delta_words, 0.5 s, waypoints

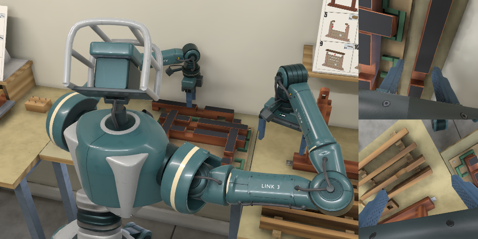R 269 714 876, 0 100 0, -81 0 58, 110. L 29 886 1359, 0 100 0, 28 0 96, 48. Base. Camera 948, -1 58 81, 100 2 0

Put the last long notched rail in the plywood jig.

R right 0 L right 3 down 43 away 4 tipaway 0 B500500500
